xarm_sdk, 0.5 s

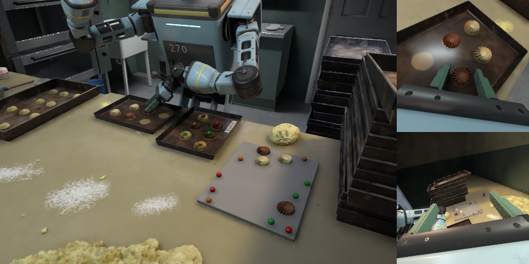R 470 -76 513, 27 96 -7, 96 -27 6, 110. L 367 -63 28, 42 -59 -69, -81 -58 -1, 52. Base. Camera 1246 623 546, -77 -39 -51, -44 90 -1
right.set_servo_cartesian([470.2, -76.3, 512.7, 139.9, -84.6, 114.3])
right.set_gripper_position(850)
left.set_servo_cartesian([367.0, -62.5, 27.6, -179.5, -46.4, -54.8])
left.set_gripper_position(401)
base.move(0.0, 0.0, 0.0)

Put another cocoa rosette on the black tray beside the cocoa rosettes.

right.set_servo_cartesian([470.1, -76.3, 512.8, 139.7, -84.6, 114.4])
left.set_servo_cartesian([396.7, -1.1, 77.8, -179.1, -46.5, -48.1])
